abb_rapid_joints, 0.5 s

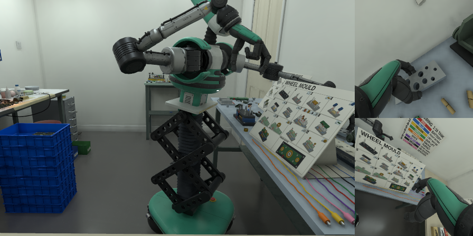R joints 100 111 -53 133 110 -81 13, 333 -344 1126, 1 0 -100, 97 26 1, 68, tips 15 5 124, 23 88 125, 6 88 125, -10 40 66, -21 39 59. L joints 86 26 -90 67 43 -74 85, 684 181 830, 2 2 -100, -82 -57 -3, 52, tips 14 -14 124, 23 -81 125, 6 -81 125, -10 -41 57, -21 -40 52. Torso joints 223. Base. Camera 514 -1138 1164, -47 84 -26, 87 49 2
T_ROB_R: MoveAbsJ [99.8,110.7,-52.5,133.0,109.7,-80.9,12.6], vmax, fine, tool0;
T_ROB_R: g_MoveTo 68.3;
T_ROB_R: Set_thumb [15.0,4.8,124.5];
T_ROB_R: Set_index [23.4,88.0,125.5];
T_ROB_R: Set_middle [6.0,88.1,124.9];
T_ROB_R: Set_ring [-10.0,40.3,66.0];
T_ROB_R: Set_little [-20.9,39.1,59.3];
T_ROB_L: MoveAbsJ [86.2,25.9,-89.9,66.7,42.7,-74.2,84.9], vmax, fine, tool0;
T_ROB_L: g_MoveTo 51.8;
T_ROB_L: Set_thumb [14.5,-14.5,124.2];
T_ROB_L: Set_index [23.5,-81.1,125.4];
T_ROB_L: Set_middle [5.9,-81.3,125.1];
T_ROB_L: Set_ring [-9.8,-41.4,57.4];
T_ROB_L: Set_little [-21.4,-40.3,52.4];
Set_torso [223.5];
Set_base [0.0,0.0,0.0];

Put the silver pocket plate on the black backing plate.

T_ROB_R: MoveAbsJ [99.9,111.1,-52.7,133.2,109.8,-80.8,12.4], vmax, fine, tool0;
T_ROB_R: g_MoveTo 68.0;
T_ROB_R: Set_thumb [15.0,5.0,124.5];
T_ROB_R: Set_index [23.3,87.9,125.5];
T_ROB_R: Set_little [-20.9,38.7,59.3];
T_ROB_L: MoveAbsJ [90.5,36.3,-87.5,91.9,44.8,-81.9,83.4], vmax, fine, tool0;
T_ROB_L: g_MoveTo 37.3;
T_ROB_L: Set_thumb [17.5,-51.3,113.8];
T_ROB_L: Set_index [22.3,-61.3,122.2];
T_ROB_L: Set_middle [5.8,-62.4,120.0];
T_ROB_L: Set_ring [-9.8,-41.8,56.4];
T_ROB_L: Set_little [-21.0,-40.3,52.5];
Set_base [-0.1,-0.1,0.0];
